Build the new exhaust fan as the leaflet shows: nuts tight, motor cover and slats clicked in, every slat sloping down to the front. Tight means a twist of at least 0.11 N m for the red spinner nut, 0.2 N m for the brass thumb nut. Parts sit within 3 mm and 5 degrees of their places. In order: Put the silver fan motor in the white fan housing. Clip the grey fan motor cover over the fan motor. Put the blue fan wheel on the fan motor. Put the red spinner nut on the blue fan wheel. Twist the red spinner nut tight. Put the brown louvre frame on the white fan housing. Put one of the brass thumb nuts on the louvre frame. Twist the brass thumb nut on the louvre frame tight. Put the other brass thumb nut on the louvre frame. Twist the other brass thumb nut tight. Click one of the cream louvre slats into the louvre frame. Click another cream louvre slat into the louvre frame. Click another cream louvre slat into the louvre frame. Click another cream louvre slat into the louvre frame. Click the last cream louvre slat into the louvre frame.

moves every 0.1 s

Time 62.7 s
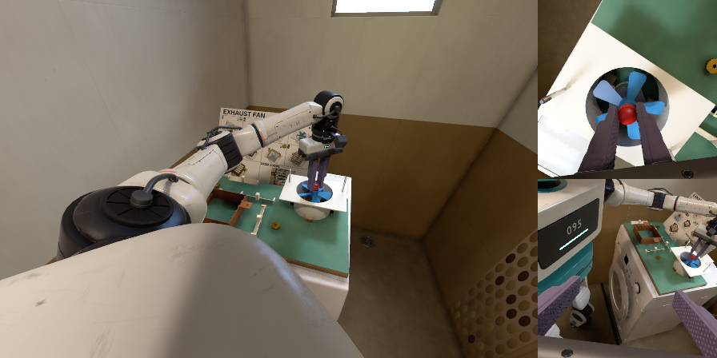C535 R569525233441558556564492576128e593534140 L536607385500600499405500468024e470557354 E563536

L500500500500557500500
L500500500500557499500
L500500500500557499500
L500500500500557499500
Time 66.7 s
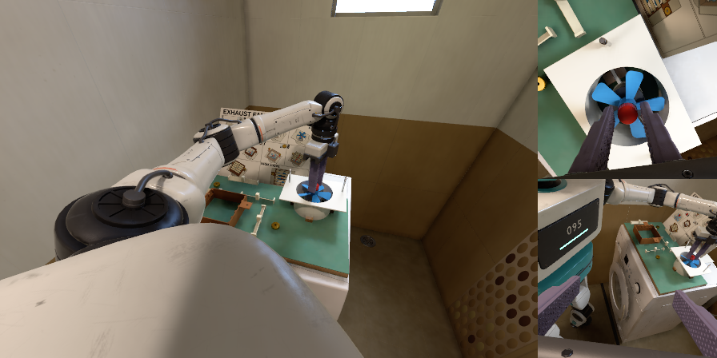C535 R569525233441558556564492576128e593534140 L536607385500600500550500587036e469553354 E563536

L500500500500443500500
L500500500500443500500
L500500500500443500500
L500500500500443500500
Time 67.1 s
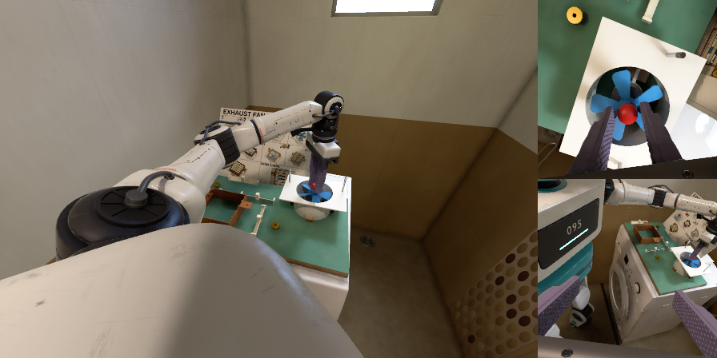C535 R569525233441558556564492576128e593534140 L536607385500600500467500594036e469554354 E563536

L500500500500443500500
L500500500500444500500
L500500500500444500500
L500500499499443501500
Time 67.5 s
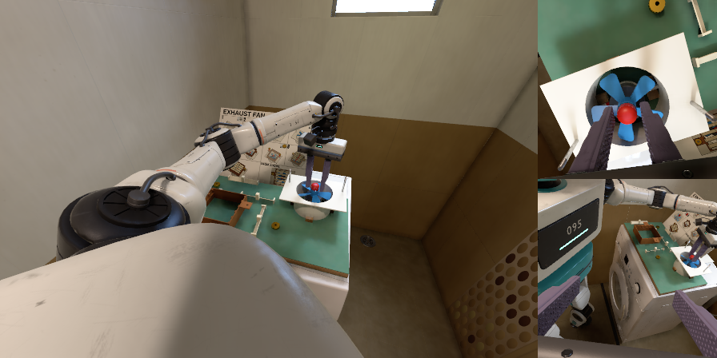C535 R569525233441558556564492576128e593534140 L536607385501600500407501537036e469555354 E563536

L501500500499443501500
L501500500500443500500
L500500500500443500500
L499499500500456500464e502506499
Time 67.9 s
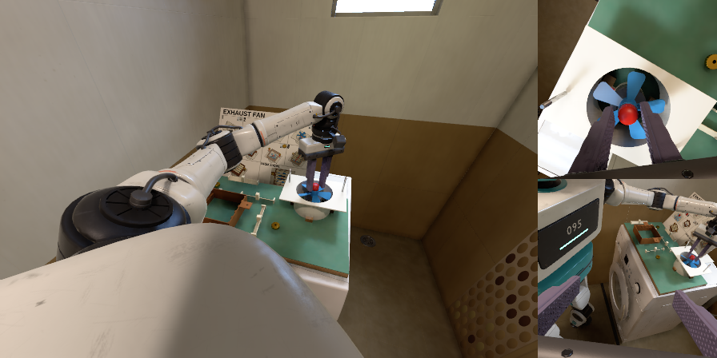C535 R569525233441558556564492576128e593534140 L536607385501600499411500454036e470557354 E563536

L499500500500479501500
hold
hold
L500500500500500500500
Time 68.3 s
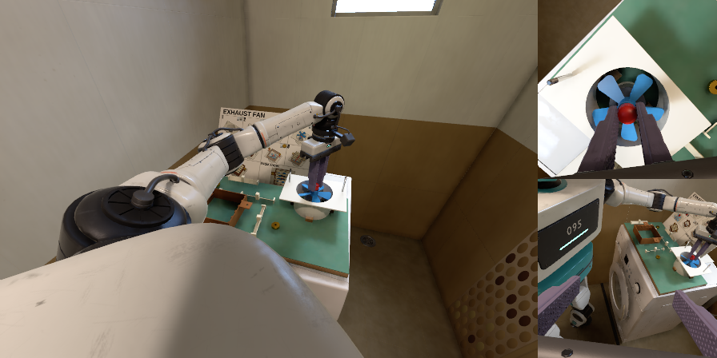C535 R569525233441558556564492576128e593534140 L536606385500600499421500438024e471558353 E563536

hold
L500500500500513500500
L500500500500536500500
L500500500500551499500
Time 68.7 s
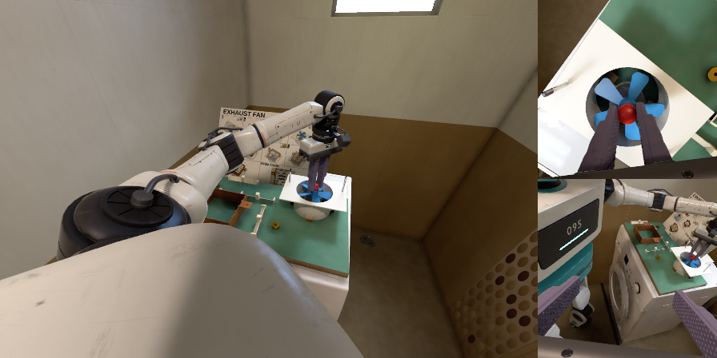C535 R569525233441558556564492576128e593534140 L536606385500600499409500459024e471557353 E563536

L500500500500556499500
L500500500500557499500
L501500500500557499500
L501500500500557499500
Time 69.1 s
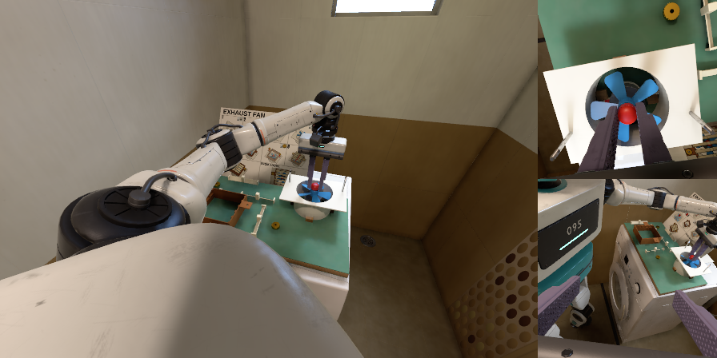C535 R569525233441558556564492576128e593534140 L536606385500600500409500542024e470556354 E563536

L500500500500557499500
L500500500500557499500
L501500500500557499500
L501500500500557500500
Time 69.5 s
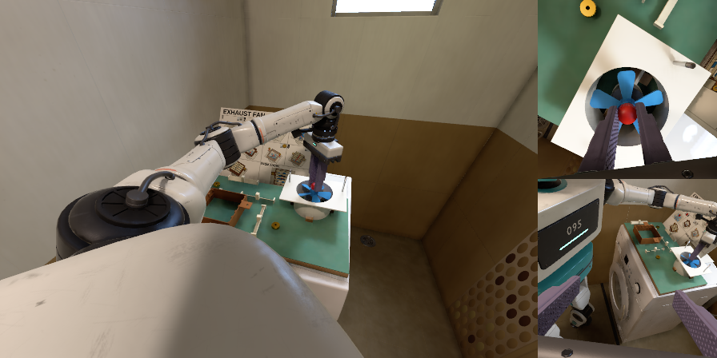C535 R569525233441558556564492576128e593534140 L536606385500600500472500596024e469554354 E563536

L501500500499557500500
L500500500499557500500
L500500500500557499500
L500500500500557499500
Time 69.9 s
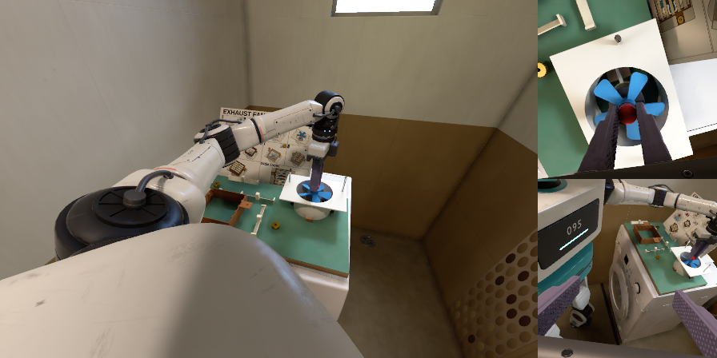C535 R569525233441558556564492576128e593534140 L536606385500600500554500584024e469553354 E563536

L500500500500556500500
L501500500500556500500
L500500500500557500500
L500500500500557500500
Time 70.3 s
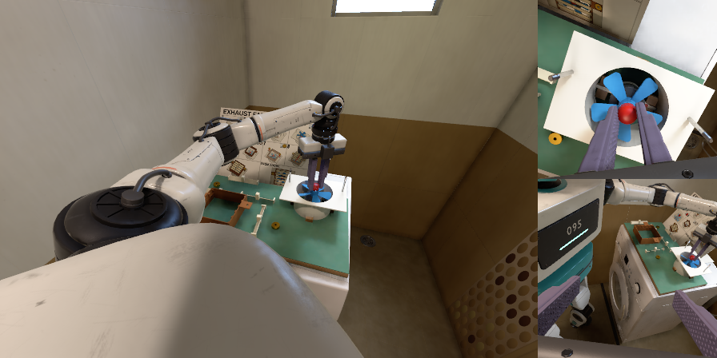C535 R569525233441558556564492576128e593534140 L536607385500600500599500514024e469552355 E563536

L500500499500557500500
L500500499500557500500
L500500499500557500500
L500500500500544500500
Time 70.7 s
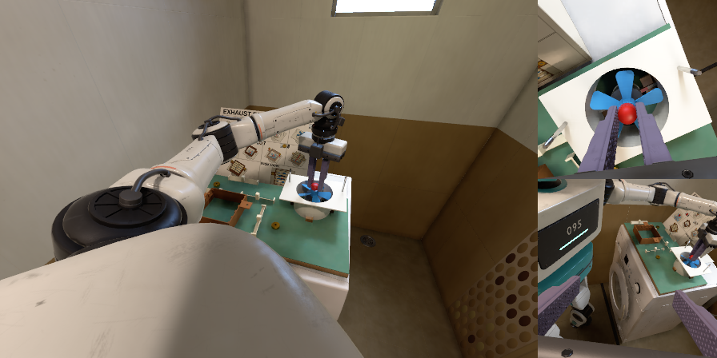C535 R569525233441558556564492576128e593534140 L536607385500600500576500435024e468551355 E563536

L500500500500521500500
hold
L500500500500501500500
hold
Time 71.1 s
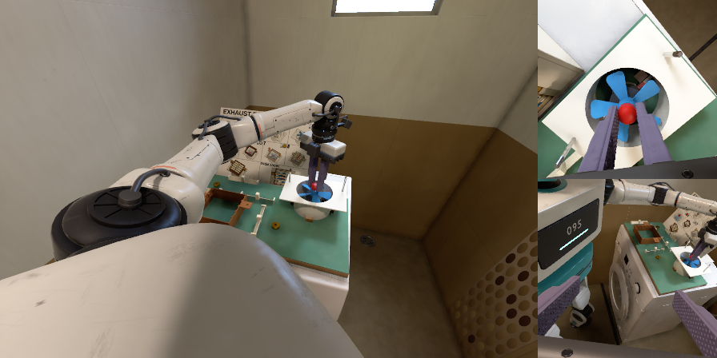C535 R569525233441558556564492576128e593534140 L536607385500600500562500421024e468551355 E563536

hold
L500500500500500500512
hold
hold
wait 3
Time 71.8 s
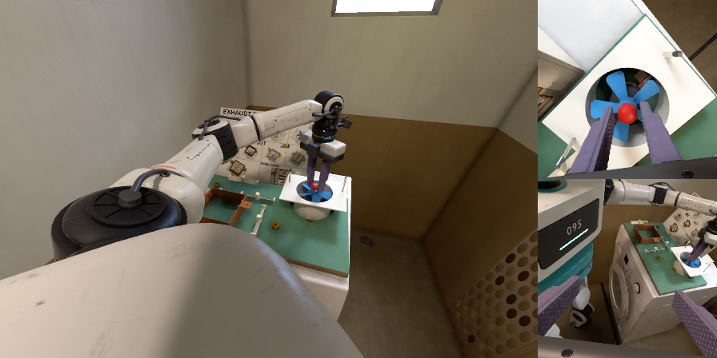C535 R569525233441558556564492576128e593534140 L536607385500600500562499421036e468551355 E563536

hold
hold
L500500500500487500500
L500500500500464500500
L500500500500449501500
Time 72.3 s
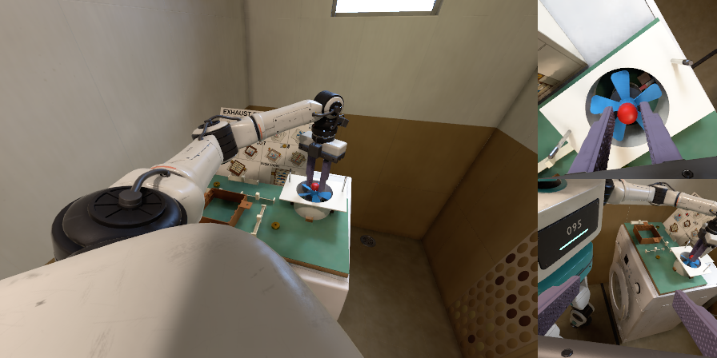C535 R569525233441558556564492576128e593534140 L536607385501600500579499439036e468551355 E563536

L500501500499444501500
L500501500499443500500
L499500500500443500500
L499500500500443500500
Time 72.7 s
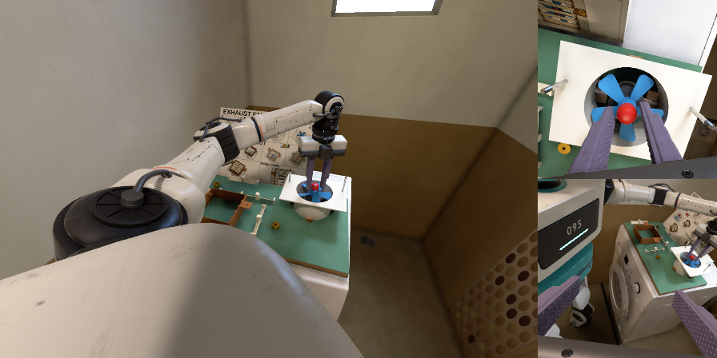C535 R569525233441558556564492576128e593534140 L536607385500600499598500519036e469552354 E563536

L500500500500443500500
L500500500500443500500
L500500500500443501500
L500500500500443500500
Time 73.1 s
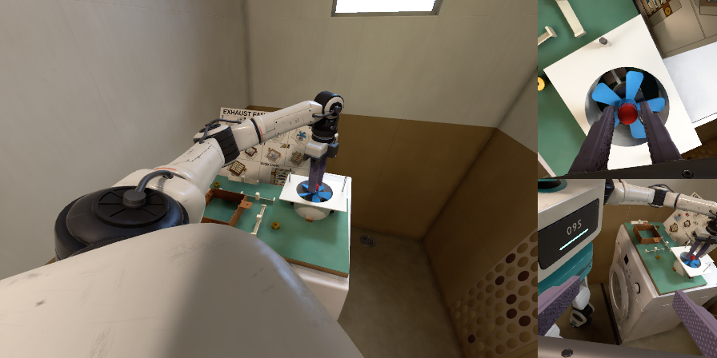C535 R569525233441558556564492576128e593534140 L536607385500600500550500587036e469553354 E563536

L500500500500443500500
L500500500500444500500
L500500500500444500500
L500500499500443500500
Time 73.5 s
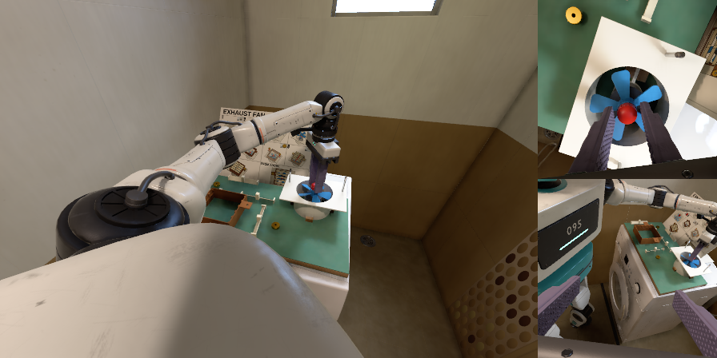C535 R569525233441558556564492576128e593534140 L536607385500600500467500594036e469554354 E563536

L500500499500443500500
L501500500500443500500
L500500500500443500500
L500500500499443500500
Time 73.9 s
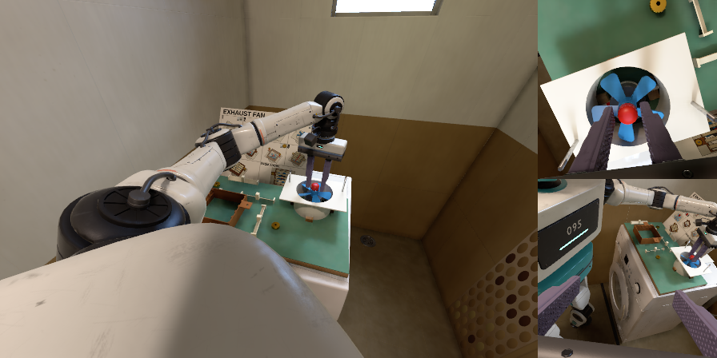C535 R569525233441558556564492576128e593534140 L536607385500600500407500537036e469556354 E563536

L500500500499443500500
L500500500500444501500
L500500500500444501500
L500500500500456500464
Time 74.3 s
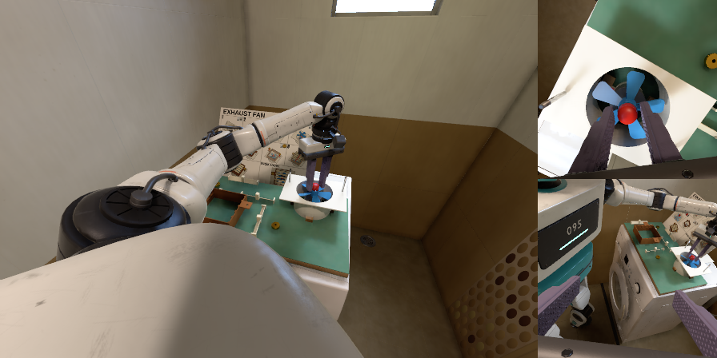C535 R569525233441558556564492576128e593534140 L536607385500600500411500454036e470557354 E563536

L500500500500478500500
hold
hold
hold
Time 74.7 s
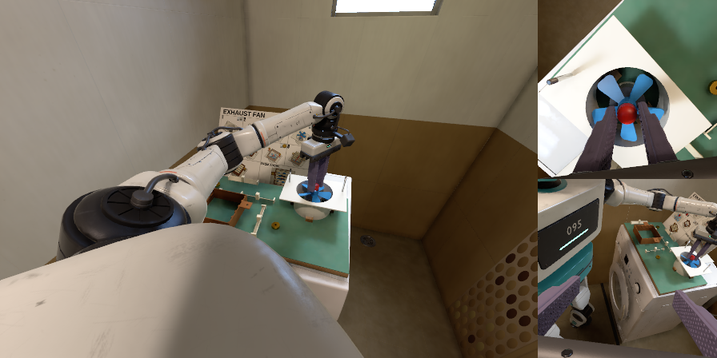C535 R569525233441558556564492576128e593534140 L536607385500600500422500438025e470557353 E563536

hold
L500500500500514500500
L500500500500537500500
L500500500500553500500
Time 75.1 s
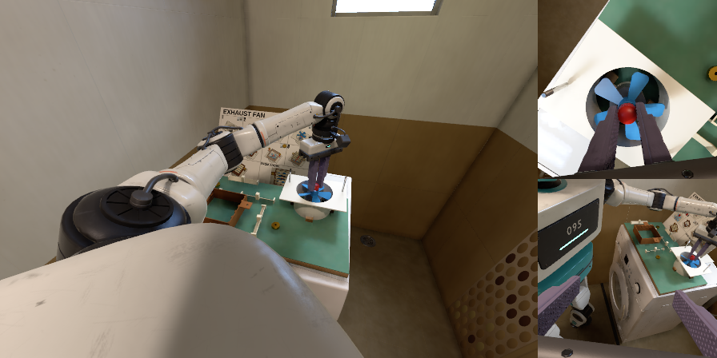C535 R569525233441558556564492576128e593534140 L536607385500600500408500460024e470557354 E563536

L500500500500558499500
L500500500500559499500
L500500500500559499500
L500500500500559500500
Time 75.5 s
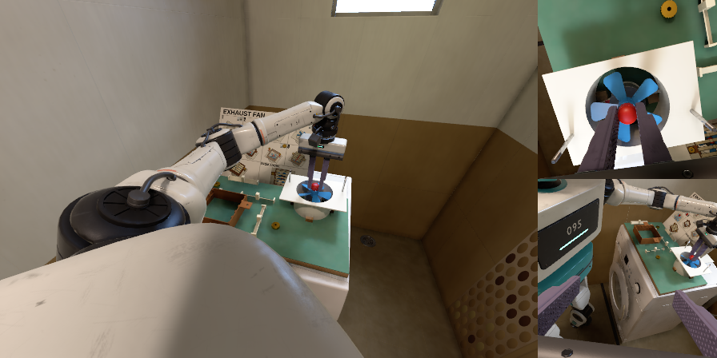C535 R569525233441558556564492576128e593534140 L536607385500600500411500545024e470555354 E563536

L500500500500559500500
L500500500500559499500
L500500500500559499500
L501500500500560500500
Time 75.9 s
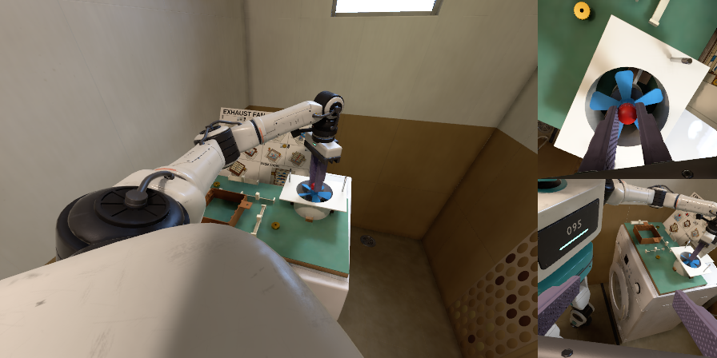C535 R569525233441558556564492576128e593534140 L536607385500600500479500598024e469554354 E563536

L501500500500560500500
L500500500499559500500
L500500500499559499500
L500500500499559499500
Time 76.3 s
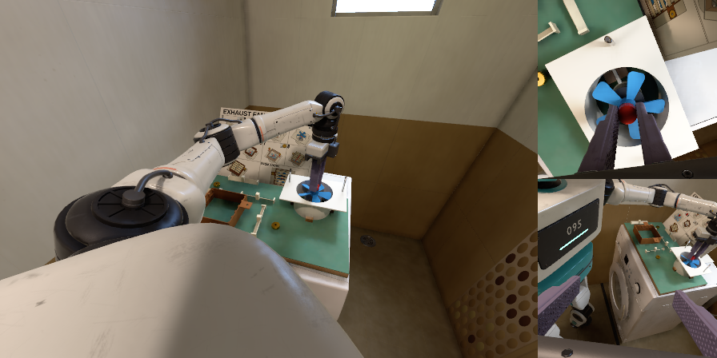C535 R569525233441558556564492576128e593534140 L536607385500600500563500578024e469553354 E563536

L500500500500559500500
L501500500500559500500
L500500500500559500500
L500500500500546500500
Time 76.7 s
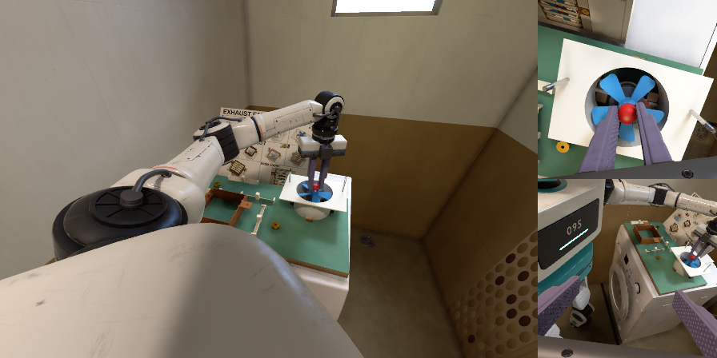C535 R569525233441558556564492576128e593534140 L536607385500600499600500500024e469552355 E563536

L500500500500523500500
hold
hold
L500500499500496500500
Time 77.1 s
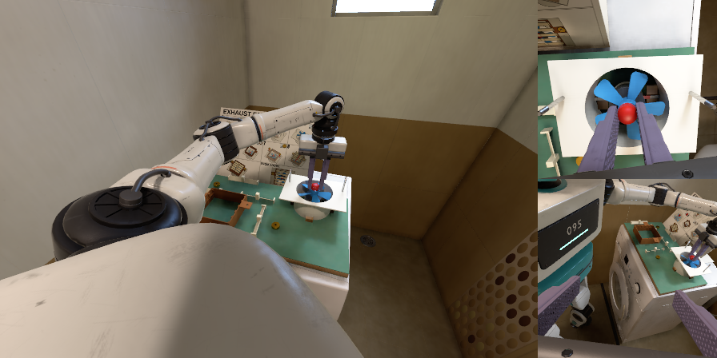C535 R569525233441558556564492576128e593534140 L536607385500600499598500481025e469552355 E563536

L500500499500491500500
L500501500500493500500
L500501501500497500514
hold
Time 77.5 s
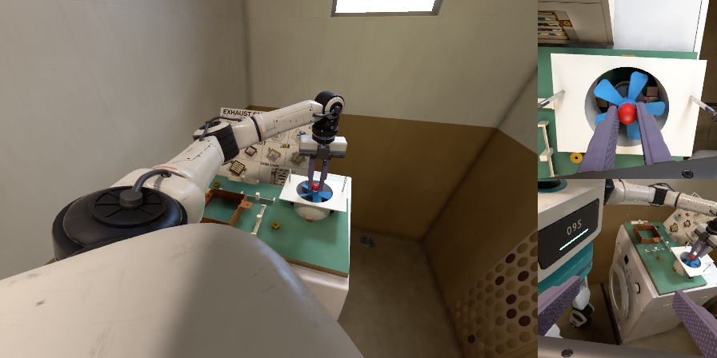C535 R569525233441558556564492576128e593534140 L536607385500600499599500490025e469552355 E563536

hold
L500500500
hold
hold
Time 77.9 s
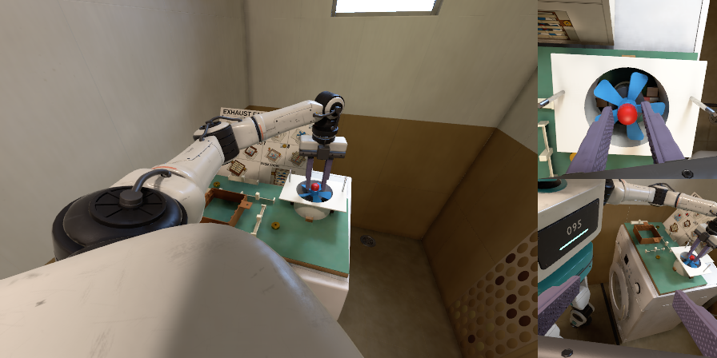C535 R569525233441558556564492576128e593534140 L536607385500600500600500490039e469552355 E563536

hold
L500496500
L500491500500500500485
L499487500501500499500
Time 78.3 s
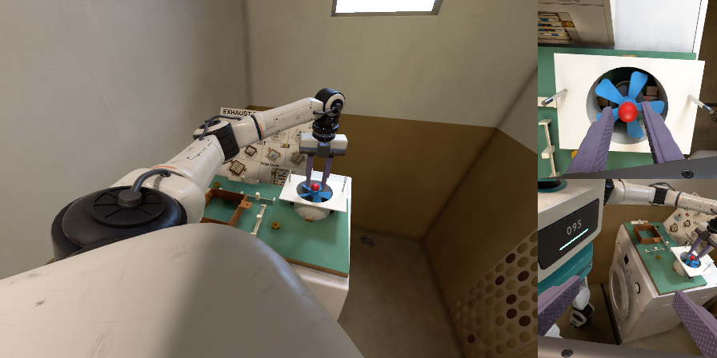C535 R569525233441558556564492576128e593534140 L536604385500600500600500490039e469551355 E563536

L497485500503500499500
L488489499507501497500
L479495497510502496500
L467498495513503495500
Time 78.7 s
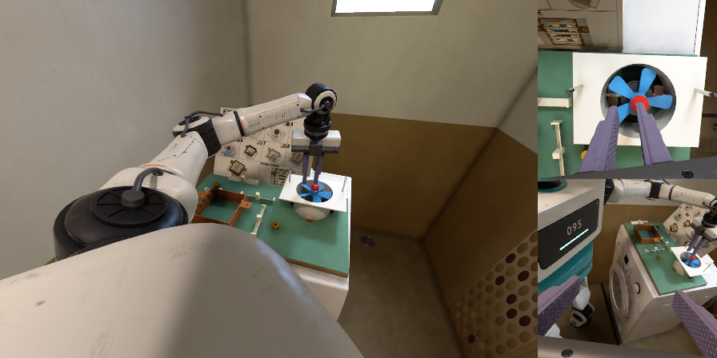C535 R569525233441558556564492576128e593534140 L530600384505599512599497488024e459549355 E563536

L459497492514503495500
L454497489512504496500
L452497488509504498500
L450498487505504499500
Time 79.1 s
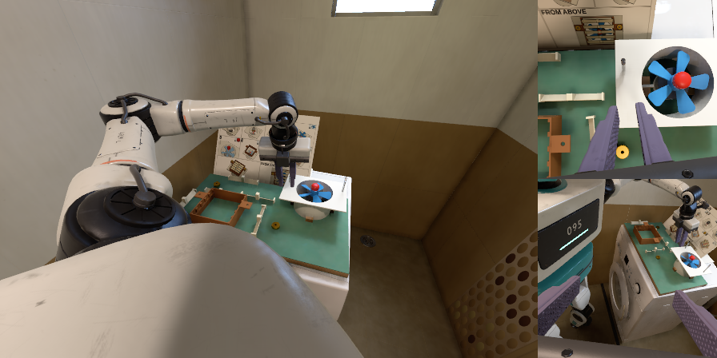C535 R569525233441558556564492576128e593534140 L509599380511595529598494481024e431537347 E563536

L450498486501504501500
L450498485499504502500
L451498486499504502500
L451499486499504503500e467479460
